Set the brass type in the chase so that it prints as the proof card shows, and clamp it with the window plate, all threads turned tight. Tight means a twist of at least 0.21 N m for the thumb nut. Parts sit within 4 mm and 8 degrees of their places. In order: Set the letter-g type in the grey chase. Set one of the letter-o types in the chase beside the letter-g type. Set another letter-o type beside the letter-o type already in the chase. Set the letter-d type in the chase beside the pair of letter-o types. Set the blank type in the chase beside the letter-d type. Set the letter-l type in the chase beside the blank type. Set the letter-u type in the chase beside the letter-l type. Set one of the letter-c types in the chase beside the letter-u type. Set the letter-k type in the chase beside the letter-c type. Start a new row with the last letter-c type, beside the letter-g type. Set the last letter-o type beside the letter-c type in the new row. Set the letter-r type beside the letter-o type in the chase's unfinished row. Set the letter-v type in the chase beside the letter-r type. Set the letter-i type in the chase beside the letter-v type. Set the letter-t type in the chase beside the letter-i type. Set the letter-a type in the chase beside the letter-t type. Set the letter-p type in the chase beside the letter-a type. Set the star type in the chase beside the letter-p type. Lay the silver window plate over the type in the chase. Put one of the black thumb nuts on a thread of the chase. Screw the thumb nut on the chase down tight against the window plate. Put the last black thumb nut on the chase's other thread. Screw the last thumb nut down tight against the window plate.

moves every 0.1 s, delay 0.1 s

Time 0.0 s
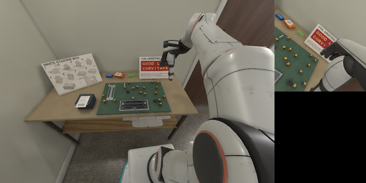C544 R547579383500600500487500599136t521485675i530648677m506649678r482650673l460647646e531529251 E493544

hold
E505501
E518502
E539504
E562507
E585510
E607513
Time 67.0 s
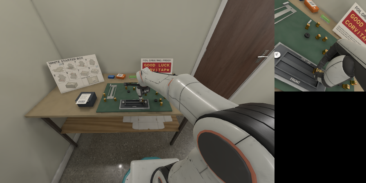C540 R506628383502600491501509600000t521551676i523581677m509564589r486561579l469559572e536530261 E497540

hold
Rt500509497i502491497
Rt500503499i500497499
Rt500499500i500501500
Rt500499500
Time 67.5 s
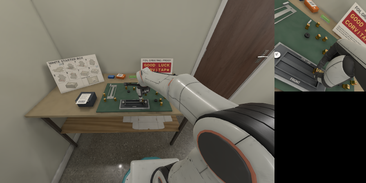C540 R506628383502600490501510600002t521550676i523582677m509564589r486561579l469559572e536530261 E497540

Rt500498500i500502500
Rt500498500i499502500
Rt500496500i499504500
hold
Rt500497500m500500503r500499502l500499502
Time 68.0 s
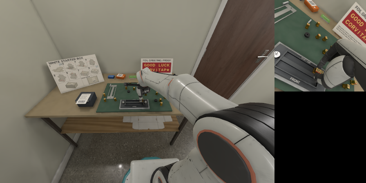C540 R506629383502599490501510600008t521546676i522586677m509564589r486561579l469559572e536530261 E497540

Ri499502500m500501506r500499506l501497507
Rt500497500i499504500m500499507r500498505l501498505
R500498499t500494500i499506500m499498511r500497509l501498508
R500496499r500499505
R501489500m499499507r499501505l500499506
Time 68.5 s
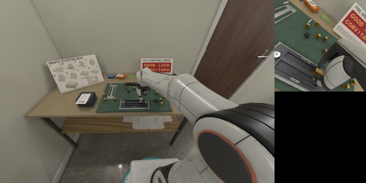C540 R506628383502600490501510600016t521540676i521593678m509562602r486558589l470556581e536530260 E497540

R503483502500499500500r500500503
R510483508500493500500m500500503
R517488516501486500500r500499502l501500501
R522495521501483501500m500501501r500499502
R524497524502481501500i501500500
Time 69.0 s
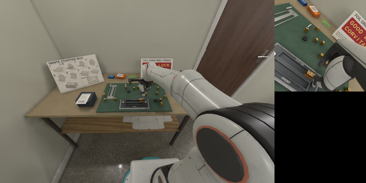C540 R512621390503600492483509598018t521539676i521594678m509561605r486558593l470556585e536530263 E497540

R525498525502480501500m499501500
R525499525502480502500
R526499526502480502500
R527499526503480502500
R530499528503477502500
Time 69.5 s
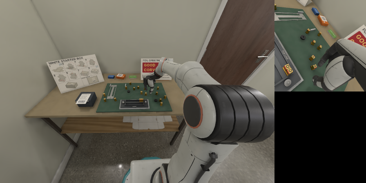C540 R526621404503600496447505585018t521539676i523595678m508562605r486557594l470556585e538533279 E497540

R533500531502475502500
R532500531501476502500
R531500530501477502500
R528500528501478502500
R525502524501481502500
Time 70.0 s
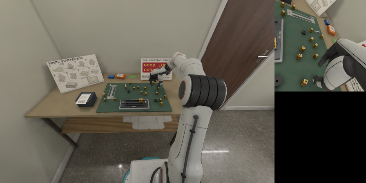C540 R542621421500600501415500552018t521539676i523595678m508562605r486557594l470556585e548546307 E497540

R522504521500484502500
R520505519500485502500
R517509516500487501500i500499500m499500500
R512512511499491500500
R506510506499495500500
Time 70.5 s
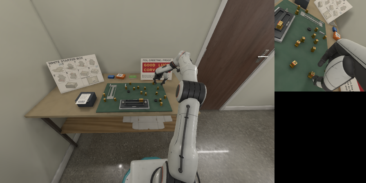C540 R551624430497600502404497529018t521539676i523594678m508562605r486557594l470556585e556562323 E497540

Rm499500500
Ri501500500
Rm499500500
hold
Ri501500500
hold
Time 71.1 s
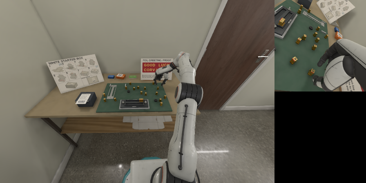C540 R552626431497600501404497527018t521539676i525594678m506562605r486557594l470556585e558567328 E497540

R499499499
Ri499500500
hold
Rm499500500
hold
R499501498
R498505496500502500500i501500500
R497510495500503500500m499500500
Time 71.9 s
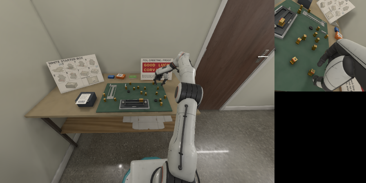C540 R552627431497600501404497527018t521539676i525594678m506562605r486557594l470556585e557566327 E497540

R498512496
R498512498501501500500
R499511499m499500500
R500508499t501503500i500499500
R501503499500500500500t501509500i501494500
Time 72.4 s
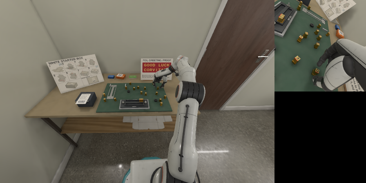C540 R551633430497600501405497530018t521539676i526593678m505562605r486557594l470556585e556563325 E497540

Rt500510500i501492500m499500500
Rt500510500i501492500
R500499499t500504500i501491500m499500501
Rt500502501i500497500m499500501
Rt500502501i499496500m500500501
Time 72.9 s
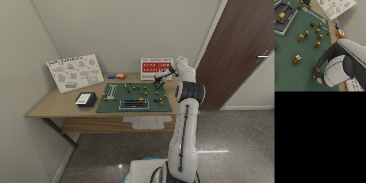C540 R551634430497600501405497530001t521550676i528583679m504562605r486557594l470556585e557564325 E497540

Rt500501499i498499499m501500500
Rt501507497i499493497m502500497r500500497l500500498
Rt501512495i499488495m503499495r500500496l501500496
Rt502513496i500487496r500500496
R499497499i500488496m502500495r500500496l501501496
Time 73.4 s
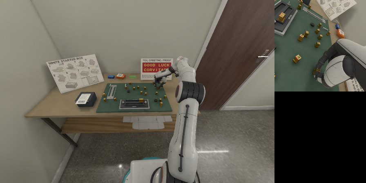C540 R551634430497600501405497530000t520551676i526581677m506561602r486557591l470556582e557564325 E497540

R499492499i500488496m501500495r500500496l501501496
R500482499r500500496
R499474498500501500500i499488496m501500496r500501496l500501497
R495471494500504500500m501500496r500501496l500501497
R489473490500507499500m500500497
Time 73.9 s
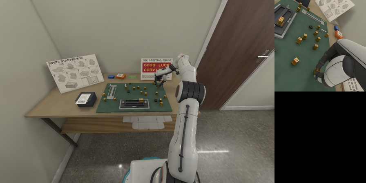C540 R550626430497600501405497531000t520551676i524581678m508561595r486557585l470557577e556561323 E497540

R482480483499512498500t502513496m501501496r499501496l500501497
R476487478499516498500
R471492474500520498500
R469496471500522498500m500502498r500502499l500501499
R466498469499523498500
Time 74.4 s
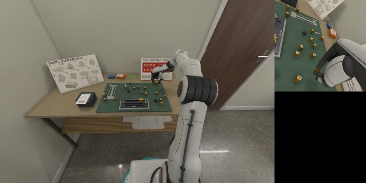C540 R539618419501600500418501558000t519551676i524581678m510562591r486558581l469559573e545541300 E497540

R464499468499525498500
R464498467499526498500t502512496r499502499
R467498469499524498500
R470499472499522499500
R471499474498520499500
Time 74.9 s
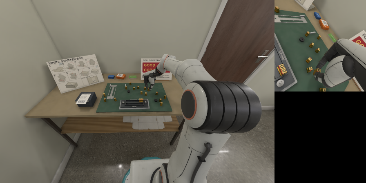C540 R520618403503600496453505588000t519551676i524581678m509564589r485561579l469559572e537532274 E497540

R472499475498519499500
R473499476498520499500
R473500475497520500500
R473501475497519500500
R478505480498517499500
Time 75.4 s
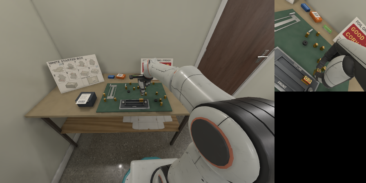C540 R505618389501600491489509599000t519551676i524581678m509564589r485561579l469559572e536530262 E497540

R484508486498512499500t501512496
R491512492498507500500
R497515497
R500512499
hold
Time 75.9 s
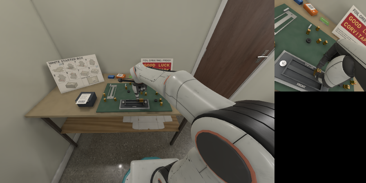C540 R499624384501599489506510599000t518552675i524581678m509564589r485561579l469559572e536530262 E497540

hold
hold
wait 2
R502499500
hold
hold
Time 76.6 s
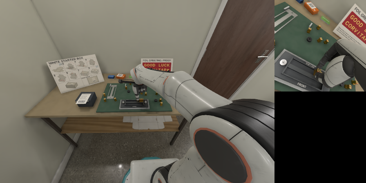C540 R499625383500599489505511599000t517552675i524581678m509564589r485561579l469559572e536530262 E497540

R502501499504505502500
R504504498507510503500
R504505498505508502500
R503503499502503500500
R502502500
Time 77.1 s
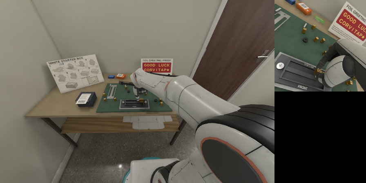C540 R500627384497600496515505599000t517552675i524581678m509564589r485561579l469559572e537530259 E497540

R501502500
R500501501
R500500502
R500500501501500500500
R501500500502500500500
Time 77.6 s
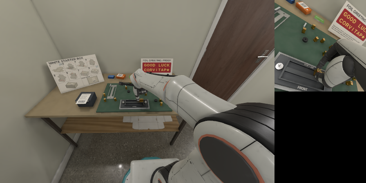C540 R500628384497600496515504599000t517551675i524581678m509564589r485561579l469559572e536530260 E497540

R501501498505500498500
R501502496508499496500
R501502495508499495500
R502502496506500496500
R502502497504500499500
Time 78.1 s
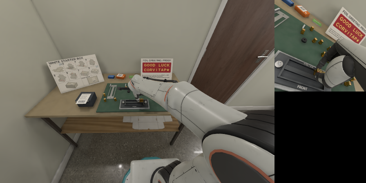C540 R501629383504600507514492599000t517551675i524580678m509564589r485561579l469559572e538530256 E497540

R502501498502500502500
R502500499
hold
hold
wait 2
R502500500
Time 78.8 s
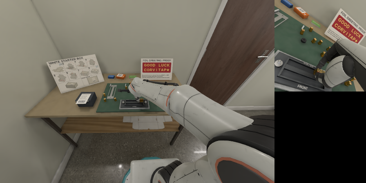C540 R501629383502600509514491599000t518551675i524580678m509564589r485561579l469559572e539530254 E497540

hold
R501500499t501512497
hold
hold
Rt501509497i501491497
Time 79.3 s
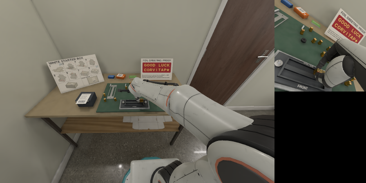C540 R501629383502600509514491599000t517551676i524581678m509564589r485561579l469559572e539530254 E497540

Rt500503499i500497499
Rt500499500i500501500
Rt500499500i500501500
Rt500498500i500502500
R501500500t500497500i500502500
Rt500495500i499504500
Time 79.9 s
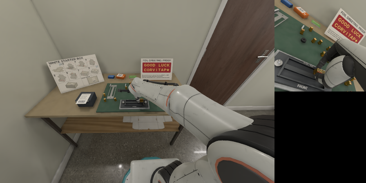C540 R501629383502600509514491599003t517549675i524583678m509564589r485561579l469559572e539530255 E497540

Rt500495500
Rt500495500i500502500
hold
Rt501495501i499503500m500500503r501499502l500499502
R501499500t503492501i499507500m500497506r501498506l500497504
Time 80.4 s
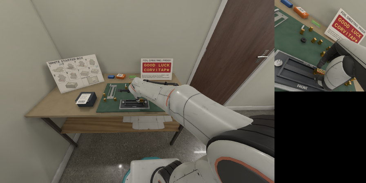C540 R501630383502600509514491599011t518543675i523587678m509564590r486561580l469559573e539530255 E497540

R501495500t503495501i498507500m500498511r501498504l501496506
R500488500m500499505r500498508l500499505
R499482502500499500500t501501500m500500503r499500506l501499504
R493483511500496500500t501501500m499500503r499500505
R487487522499493500500r500500503l501500502
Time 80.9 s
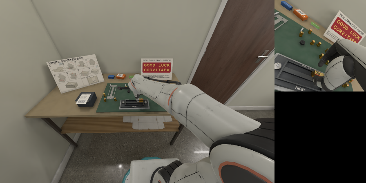C540 R500623385502600509512491599018t521539676i521594678m509562599r486558590l469556580e539530255 E497540

R480492534498490500500r500500503l501500502
R476496542498488501500m500500503r500500503l501500502
R474498544499487501500m500500503r500499502l500500503
R475498544500487501500m500500503l500500502
R475498544500487501500m500501503
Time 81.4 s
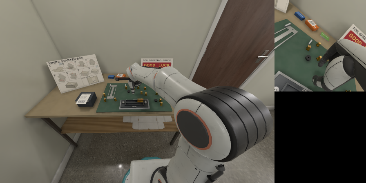C540 R487621407501600505490495599018t521539676i521595678m509561603r486557594l469556584e530532276 E497540

R475499544500487501500
R474501543500487501500
R477505539500489501500
R484509528501492501500
R491511516501495502500
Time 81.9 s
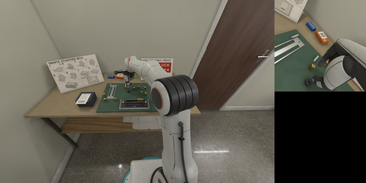C540 R474624427501600502468499595018t521539676i521595678m509562605r486557594l469556584e523541299 E497540

R497507506
hold
R501499499
hold
hold
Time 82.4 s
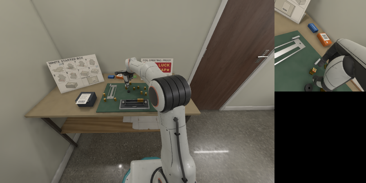C540 R473627430499600503467497594018t521539676i521595678m509562605r486557594l469556584e523542301 E497540

hold
R500498499
hold
hold
R501498499
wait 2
R499504502500501500500
R497508504500502500500
R497512504
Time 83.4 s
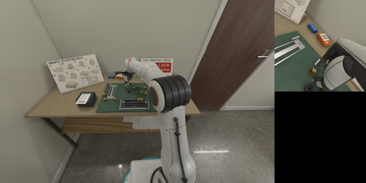C540 R472628430499600502468497595018t521539676i521595678m509562605r486557594l469556584e522543303 E497540

R498512502501501500500
R500511500
R501509499
R501505499
Ri500499500m499500500
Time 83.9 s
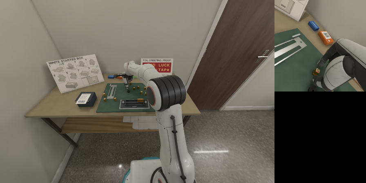C540 R471634431499600503469497595018t521539676i521595678m509562605r486557594l469556584e521544304 E497540

hold
Rt500502500i500498500
Rt500508500i501492500
Rt500511500i501488500
Rt500511500i502488500
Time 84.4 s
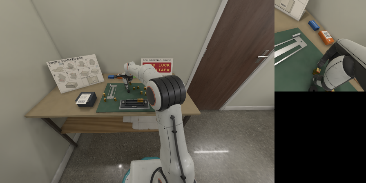C540 R471634431499600503469497595008t521546676i523588678m508562605r486557594l469556584e521544304 E497540

Rt501501499i501497499
Rt501505498i501494498m500500498r500500498l501500498
Rt501511497i501489496m500500495r500500496l501501496
Rt501514497i502487496r500500496
Rm500500495r500500496l501501496
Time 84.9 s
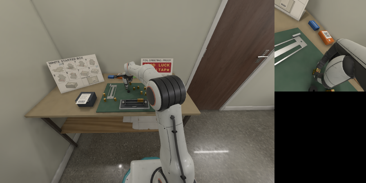C540 R471634431499600503469497595000t521551676i524581677m508562601r486557590l470556581e521544304 E497540

R501497499t501513496i501488496m501500496r500500496l501501497
R501495499m501500496r500500496l501501497
R501485500i501487496m501500496r500501496l500501497
R501474499500501500500m500500496r500501496l500501497
R504468493499502500500m500500496r499501496l500501497
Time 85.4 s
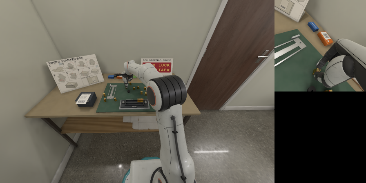C540 R471628431499600503470497595000t521551676i523581678m509562595r486558584l470558576e521544303 E497540

R508469485499503500500t502512496m500500496r499501496l500501497
R514477472498505499500m500501496
R520487460496508499500r500502498
R523494455496509499500
R524497453495509498500
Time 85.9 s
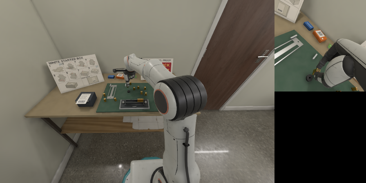C540 R479618415499600500481500598000t521551676i523581678m509563590r486560580l469559573e527536287 E497540

R524500453494509498500m500501499r499502499
R523500453495510499500
R523501453495510499500
R522502456494509498500
R518507465495507499500
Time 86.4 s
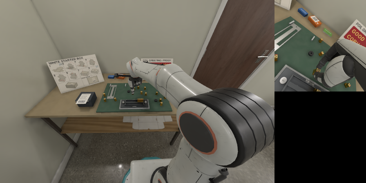C540 R492618390500600492499508600000t521551676i523581678m509564589r485561580l469559573e534531267 E497540

R512510476496504499500
R507514487497502499500
R502516496
R500511499
hold
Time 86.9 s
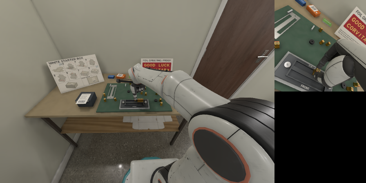C540 R495625383500599489503511599000t521551676i523581678m509564589r485561580l469559573e535530263 E497540

R501499499
hold
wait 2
R504501500502501500500
R506502500503502500500
R505503499
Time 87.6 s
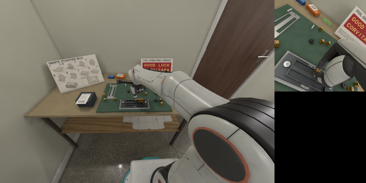C540 R496626384500600491505509599000t521551676i523581678m509564589r485561580l469559573e536530262 E497540

R503503499
R502503500501500500500
hold
R500500501
R500500502
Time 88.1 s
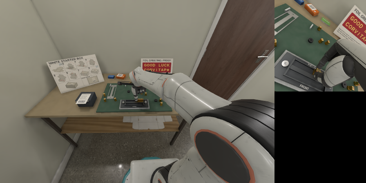C540 R497627384500600492505508600000t521551676i523581678m509564589r485561580l469559573e536530262 E497540

hold
R501501500501500500500
R501501498505500498500
R501502495508500496500
R501502495508500495500
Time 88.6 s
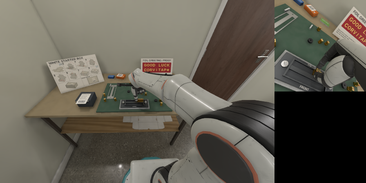C540 R497628384503600498505502600000t521551676i523581678m509564589r485561580l469559573e536530260 E497540

R501501496507500496500
R502501497504500499500
R503501498502500502500
hold
hold
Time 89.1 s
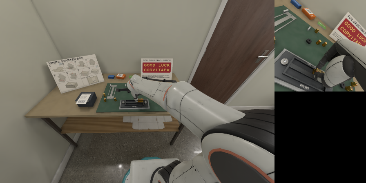C540 R498629383504600505505494600000t521551676i524581678m509564589r485561580l469559573e538530257 E497540

hold
Rt501506498i501494498
Rt500501500i500499500
Rt500499500i500501500
Rt500499500i500502500
Rt500498500i500502500
